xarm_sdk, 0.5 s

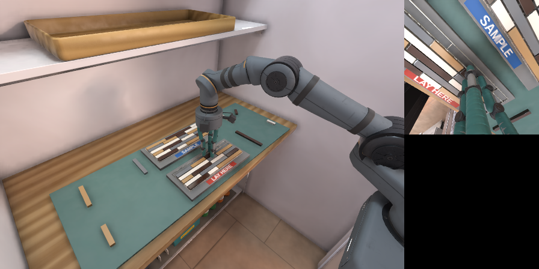R 656 -7 45, -7 0 -100, 100 -3 -7, 24. Camera 256 472 612, 54 -58 -61, -71 -70 4
arm.set_servo_cartesian([656.3, -7.3, 44.6, -175.8, 0.0, 88.4])
arm.set_gripper_position(160)

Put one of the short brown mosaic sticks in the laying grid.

arm.set_servo_cartesian([656.7, -5.6, 43.6, -175.8, -0.1, 88.4])
arm.set_gripper_position(233)
